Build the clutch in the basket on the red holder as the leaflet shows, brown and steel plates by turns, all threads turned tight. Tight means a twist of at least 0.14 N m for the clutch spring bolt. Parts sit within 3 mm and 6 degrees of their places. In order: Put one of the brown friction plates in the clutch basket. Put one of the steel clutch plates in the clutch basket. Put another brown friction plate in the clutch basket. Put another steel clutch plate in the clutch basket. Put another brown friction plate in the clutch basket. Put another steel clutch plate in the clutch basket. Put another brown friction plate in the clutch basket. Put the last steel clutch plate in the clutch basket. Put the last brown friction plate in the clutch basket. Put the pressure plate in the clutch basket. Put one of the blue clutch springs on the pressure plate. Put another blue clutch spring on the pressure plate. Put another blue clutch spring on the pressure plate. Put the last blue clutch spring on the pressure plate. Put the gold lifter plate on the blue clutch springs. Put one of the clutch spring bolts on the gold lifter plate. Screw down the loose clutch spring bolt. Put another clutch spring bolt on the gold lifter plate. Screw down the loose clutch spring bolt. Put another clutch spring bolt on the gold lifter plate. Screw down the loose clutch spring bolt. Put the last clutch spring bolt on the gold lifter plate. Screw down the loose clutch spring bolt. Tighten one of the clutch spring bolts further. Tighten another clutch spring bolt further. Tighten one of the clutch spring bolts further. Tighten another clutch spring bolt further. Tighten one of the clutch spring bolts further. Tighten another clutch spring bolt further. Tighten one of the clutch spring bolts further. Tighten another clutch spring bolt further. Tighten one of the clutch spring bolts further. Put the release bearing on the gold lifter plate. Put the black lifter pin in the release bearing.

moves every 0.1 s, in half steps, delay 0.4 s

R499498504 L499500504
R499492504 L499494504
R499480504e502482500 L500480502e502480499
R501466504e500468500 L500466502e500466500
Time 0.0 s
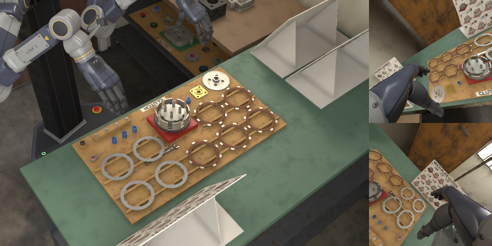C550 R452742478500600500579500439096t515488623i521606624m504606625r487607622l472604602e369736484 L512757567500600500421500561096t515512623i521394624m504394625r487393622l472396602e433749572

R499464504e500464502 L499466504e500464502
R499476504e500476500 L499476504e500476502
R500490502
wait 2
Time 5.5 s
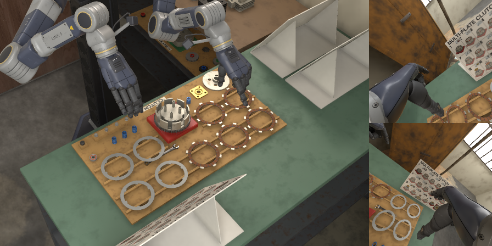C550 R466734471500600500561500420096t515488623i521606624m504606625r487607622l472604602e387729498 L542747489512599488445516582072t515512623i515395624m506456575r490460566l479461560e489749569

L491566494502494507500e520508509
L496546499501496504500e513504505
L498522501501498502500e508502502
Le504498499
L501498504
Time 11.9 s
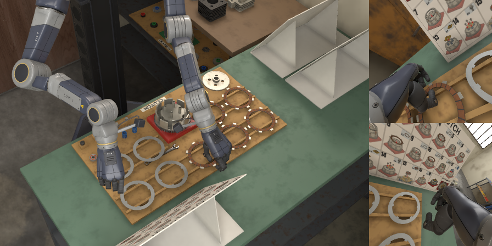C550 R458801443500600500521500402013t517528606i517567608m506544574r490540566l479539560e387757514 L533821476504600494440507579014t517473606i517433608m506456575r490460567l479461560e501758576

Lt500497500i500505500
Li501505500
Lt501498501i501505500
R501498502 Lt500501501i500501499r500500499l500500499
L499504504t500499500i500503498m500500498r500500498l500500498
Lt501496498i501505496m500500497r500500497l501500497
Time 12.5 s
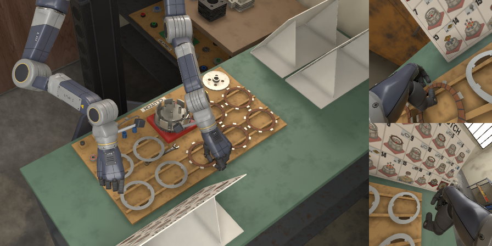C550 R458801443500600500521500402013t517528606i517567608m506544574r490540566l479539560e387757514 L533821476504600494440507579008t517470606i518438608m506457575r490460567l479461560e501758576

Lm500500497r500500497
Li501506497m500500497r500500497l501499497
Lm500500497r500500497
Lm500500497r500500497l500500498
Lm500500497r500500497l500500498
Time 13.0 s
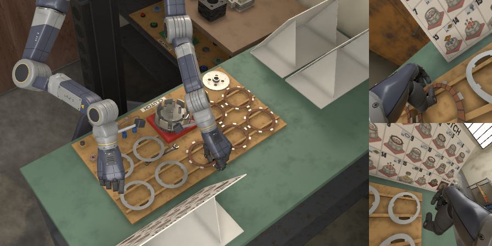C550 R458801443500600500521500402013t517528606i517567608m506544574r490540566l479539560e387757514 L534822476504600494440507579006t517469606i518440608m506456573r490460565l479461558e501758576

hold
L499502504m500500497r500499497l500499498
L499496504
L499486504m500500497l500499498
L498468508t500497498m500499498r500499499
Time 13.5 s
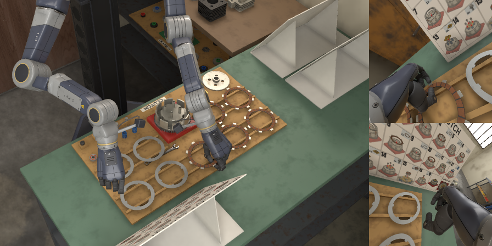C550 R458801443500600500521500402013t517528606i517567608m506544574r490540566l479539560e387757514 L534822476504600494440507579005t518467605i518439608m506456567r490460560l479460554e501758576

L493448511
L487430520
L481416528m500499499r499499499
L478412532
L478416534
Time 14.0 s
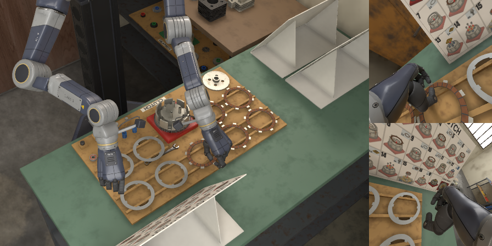C550 R458801443500600501521500402013t517528606i517567608m506544574r490540566l479539560e387757514 L533817477504600494439507579005t519468606i518440608m506456564r490459557l478459551e501759578

L468430546
L457446560
L449468568
L445486575
L444498577
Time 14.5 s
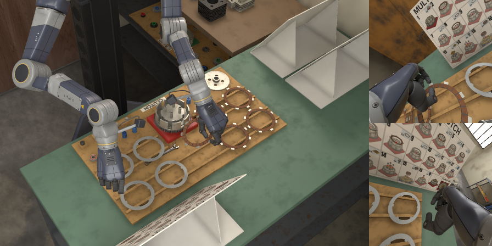C550 R458801443500600501521500402013t517528606i517567608m506544574r490540566l479539560e387757514 L527795484504600494440508579006t519468606i518440608m506455563r490458556l478459551e497765583

L447502576
L454506565
L463508551
L481506528
L493502511
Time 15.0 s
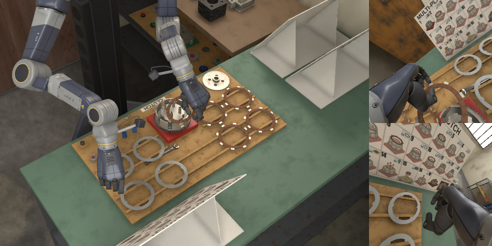C550 R458801443500600500521500402013t517528606i517567608m506544574r490540566l479539560e387757514 L513790503504600494440508579006t519468606i518440608m506455563r490458556l478459551e492774597

hold
Lt498497497r500499500
L501500502502500500500
L504510501513500507500
L504522499521498513500
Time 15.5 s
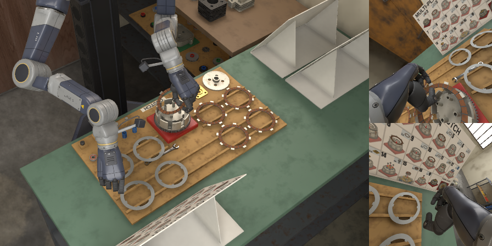C550 R458801443500600500521500402013t517528606i517567608m506544574r490540566l479539560e388757514 L506791512504600494440507579006t519468606i518440608m506455563r490458556l478459551e490778606

L504528499525498516500
L504530501526498519500
L504534501519500515500
L501538502511500507500
L501536504
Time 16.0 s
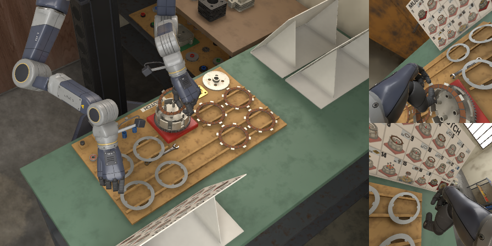C550 R458801443500600500521500402013t517528606i517567608m506544574r490540566l479539560e388757514 L506794512497600505439494579006t517468606i518439608m506455563r490457556l478459551e490777602

L501530504
L500526502
L500522502
L501514504
hold
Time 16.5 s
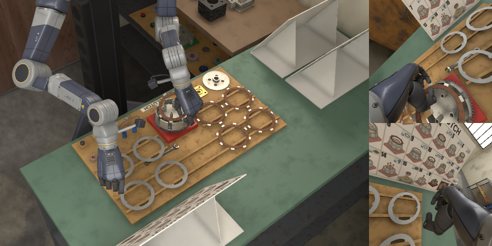C550 R458801443500600500521500402013t517528606i517567608m506544574r490540566l479539560e387757514 L507803512489598518440479577006t517468606i518439608m506455563r490457556l478459551e491774597

hold
L503500503
L501490502
L501480504496500499500
L499472504491498496500
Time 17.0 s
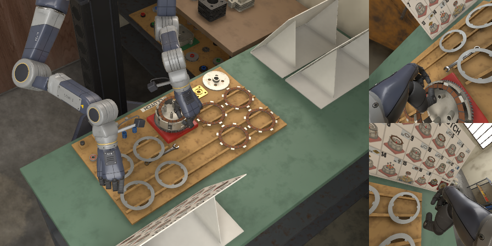C550 R458801443500600500521500402013t517528606i517567608m506544574r490540566l479539560e388757514 L506807512489598518440479577006t517468606i518440607m506455563r490457556l478459551e491775598

L497472505486498490500
R499498504 L497476503482498488500
L498478501482498489500
L497480503484498490500
L500488502489500493500
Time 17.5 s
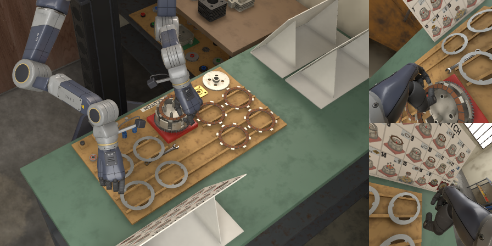C550 R458801443500600500521500402013t517528606i517567608m506544574r490540566l479539560e388757514 L507803512491599513438484577006t517468606i518440607m506455563r490457556l478459551e491775599

L500496502t500496497i501505499
hold
hold
L501506504500496508500
L501514504501494515500
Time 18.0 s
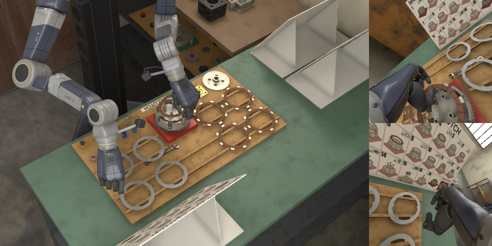C550 R458801443500600500521500402013t517528606i517567608m506544574r490540566l479539560e388757514 L506799512500600500437500578006t517468606i518440607m506455563r490457556l478459551e490778605

L501518504501494515500
L501520502499494514500
L501522502
L501522504
L501520504500500500500
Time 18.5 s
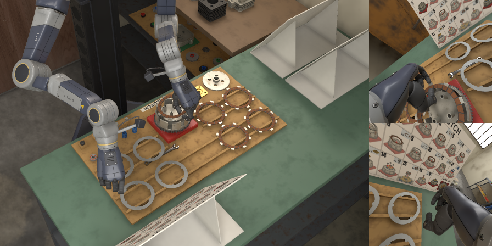C550 R458801443500600500521500402013t517528606i517567608m506544574r490540566l479539560e388757514 L506801512493600500435495576006t517468607i518440608m506455563r490457556l478459551e490778605

L500520502
L500512502
hold
hold
Li500504498
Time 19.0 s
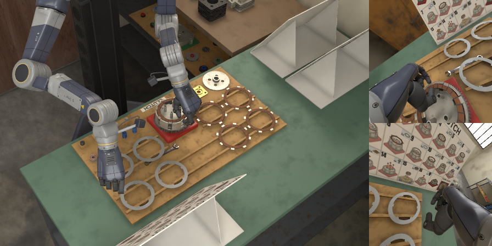C550 R458801443500600500521500402013t517528606i517567608m506544574r490540566l479539560e387757514 L506806512488599500434492574005t517467606i518440608m506455563r490457556l478459551e490778607

Lt500499499i500501499
Lt500501500i500499500
Lt500503500i500498500
Lt500504500i500496500
Lt500504500i499494500m500501505r500501502l500501501
Lm500502507r500502506l501502505
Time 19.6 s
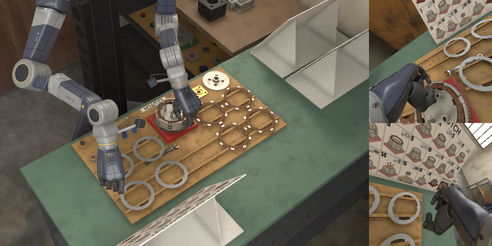C550 R458801443500600500521500402013t517528606i517567608m506544574r490540566l479539560e388757514 L506808512488599500434492574006t517467606i518440608m506455563r490457556l478459551e490779607

Lt501501500m500502507r500501504l500501504
Lm500500506l500501503
Lm500500504r500500502l500500502
Li500500499m500500503
Lr500500502l501500502
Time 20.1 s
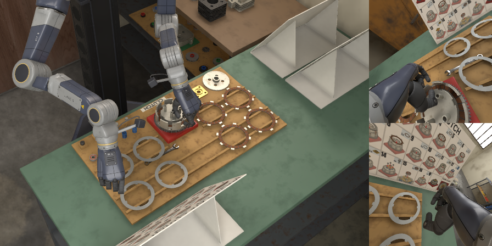C550 R458801443500600500521500402013t517528606i517567608m506544574r490540566l479539560e388757514 L506808512488599500434492574013t517472606i517434608m506456567r490459559l478460553e490779607

Lr500500502
R501500502498504500500 L501494502t500501500r500500502l500500502
R502504500498524501500 L501472502r500500502l500500502
R505510497498544501500 L503444503
R507516496498558501500e553498484 L516420502r500501501
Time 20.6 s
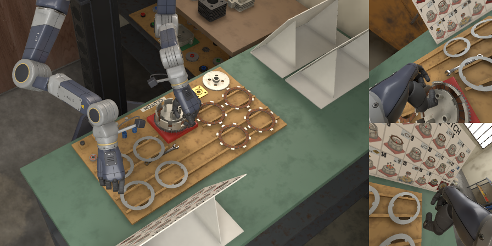C550 R458801443500600500521500402013t517528606i517567608m506544574r490540566l479539560e388757514 L506808512488599500434492574013t517472606i517433608m506457574r490459563l478461557e490779607

R507518496498564501500e562492480 L534414502500502498500
R506518493495566503500e571488480 L569446502499502496500
R506520493495568503500e579484480 L600484503498502493500
R508520494496568501500 L612506504498504493500
R508522494498564501500 L614512505498504493500
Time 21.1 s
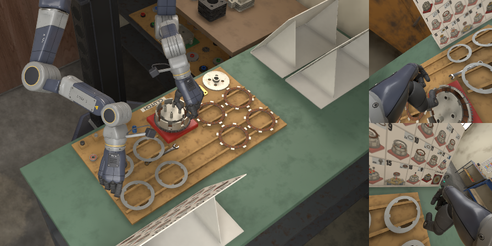C550 R459804442499600499492499400013t517528606i517567608m506544574r490540566l479539560e395758513 L507797512488599500434492574014t517473606i517433607m506457574r490459566l478461560e491777603

R507528496498554501500 L614516505498504493500
R504528499498542501500 L612518504496504493500
R500516500498524501500 L612516504496502493500e527488484
L612516504496502491500
L610516504496504491500
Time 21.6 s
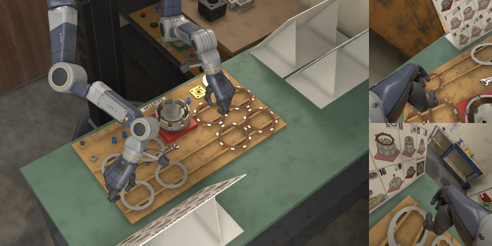C550 R460811439496600498430496428013t517528606i517567608m506544574r490540566l479539560e416753508 L537792512494600499436497577014t517473606i517433607m506457574r490460566l478461560e497775599

L608518503496504491500
L598516503
L582512503497502495500
L549506501
hold
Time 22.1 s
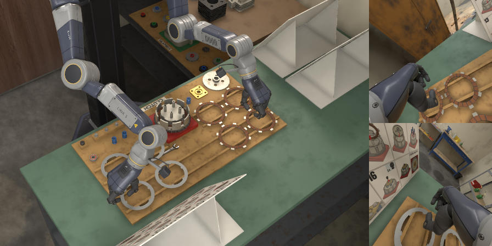C550 R461814438495600497420494440013t517528606i517567608m506544574r490540566l479539560e427749508 L565797513500600496438503579014t517473606i517433607m506457574r490460566l478461560e506772595

R497498503
hold
hold
hold
hold
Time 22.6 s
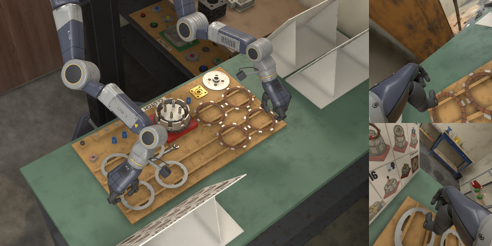C550 R461814438495600497421494439013t517528606i517567608m506544574r490540566l479539560e427750508 L583800513503600495440506580014t517473606i517433607m506457574r490460566l478461560e514767592

L498500501
R497500503
L498498501
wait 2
R500514502
R500532502
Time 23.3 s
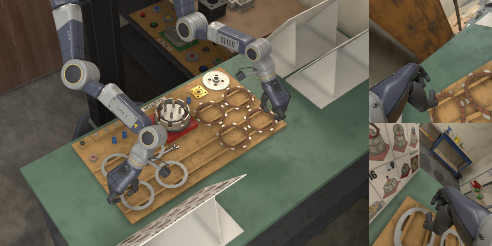C550 R461815438495600497421494439013t517528606i517567608m506544574r490540566l479539560e427750508 L583800513504600495440506580014t517473606i517433607m506457574r490460566l478461560e514767592

R500534502500498498500
R500528502
R499524504
R499520504
R499512504
hold
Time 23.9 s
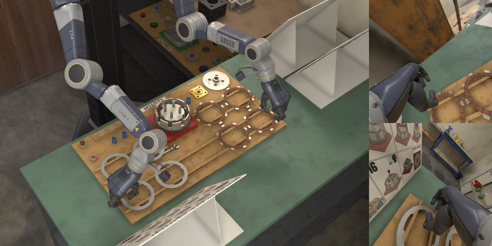C550 R461819438495600497421494439013t517528606i517567608m506544574r490540566l479539560e429750509 L583800513504600495440506580014t517473606i517433607m506457574r490460566l478461560e514767592

hold
Rt501498502
hold
R497498503
R497494503
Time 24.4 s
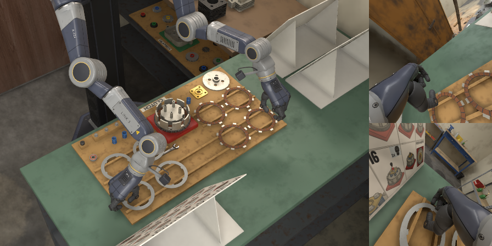C550 R461824438496600497421495439012t517529605i517567607m506544574r490540566l479539560e432749510 L583800513504600495440507580014t517473606i517433607m506457574r490460566l478461560e514767592

R497490503t502498502
R497486503
Rt500500499
hold
hold
hold
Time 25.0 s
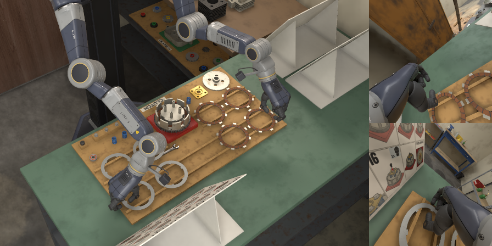C550 R461824438496600497421495439013t517527607i517567607m506544574r490540566l479539560e431750510 L583800513504600495440506580014t517473606i517433607m506457574r490460566l478461560e514767592

Rt499504500i500496500
Rt500505500
Ri501495500 L500498502
Ri500495500
Rt500502500i501495500
Rt500502500i501495500
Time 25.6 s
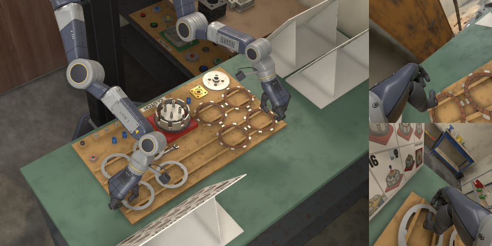C550 R461822438496600497421495439010t517529606i518565608m506544574r490540566l479539560e430750510 L583800513504600495440506580014t517473606i517433607m506457574r490460566l478461560e514767592

Rt500503500i501495500
Rt500499500i500499500
Rt500501499i500498498m500500499r500500499l500500499
Rt500503498i500496497m500500497r500500497l501500497
hold
Rt500503499m500500497r500500497l501500497
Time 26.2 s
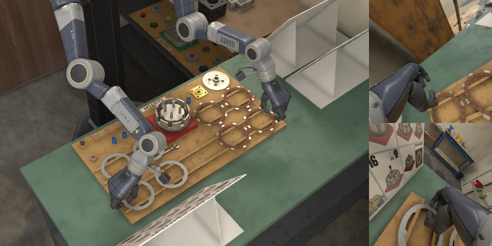C550 R461822438496600497421495439002t518533607i519558609m506544574r490540566l479539560e430750510 L583800513504600495440506580014t517473606i517433607m506457574r490460566l478461560e514767592

Rm500500497r500500497
Rm500500497r500500497l500500498
Rm500500497l500501498
R498498501
R497492503m500501498r499501499l500501499
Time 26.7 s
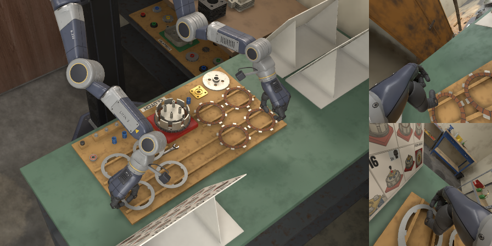C550 R461822438496600497421495439001t518534606i519557607m506544570r490540562l479539556e430750510 L583800513504600495440506580014t517473606i517433607m506457574r490460566l478461560e514767592

R499482506
R502468517
R509454533t501503499i501496499r500501499l500500499
R518448554e475512500
R525446574e480514506
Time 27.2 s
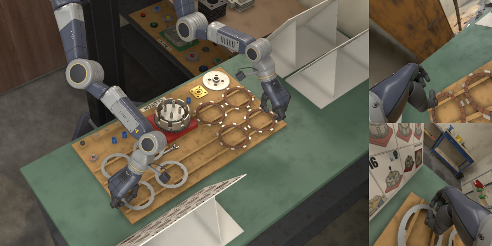C550 R461821438496600497421495439001t518535606i518557607m506544566r490541559l479540554e430750510 L583800513504600495440506580014t517473606i517433607m506457574r490460566l478461560e514767592

R528446581e487514509
R527448583e498512510
R527448583e506508508
R528448579e510498500
R527456566e504458466
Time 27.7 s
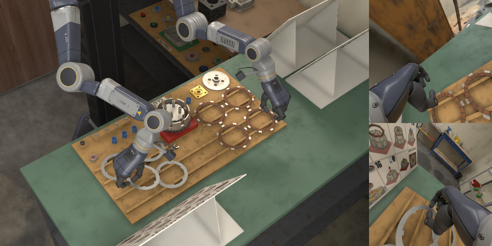C550 R466808452496600497421495439002t518534607i519555607m506545566r490541558l478541553e422754510 L583800513504600495440506580014t517473606i517433607m506457574r490460566l478461560e514767592

R522466555e497412434
R512472546e503402437
R514474553502502500500e517412457
R523474574e536416470
R530478589e549426483
